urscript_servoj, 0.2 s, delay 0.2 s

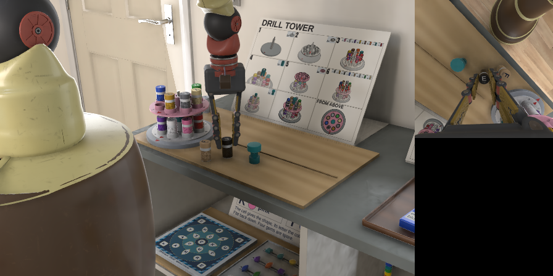R joints -4 17 44 95 0 23 -43, 519 36 61, 0 0 -100, -73 68 0, 26. Torso joints 305. Base. Camera -297 -745 550, 64 66 -40, 71 -71 -5
servoj([-0.0710, 0.2942, 0.7679, 1.6653, 0.0005, 0.4097, -0.7517])
rq_move(206)
set_torso([0.305])
set_base([0.000, 0.000, 0.0000])

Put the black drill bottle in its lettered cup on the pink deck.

servoj([-0.0703, 0.2838, 0.7631, 1.6711, 0.0007, 0.4193, -0.7527])
rq_move(222)
set_base([0.000, 0.000, -0.0001])
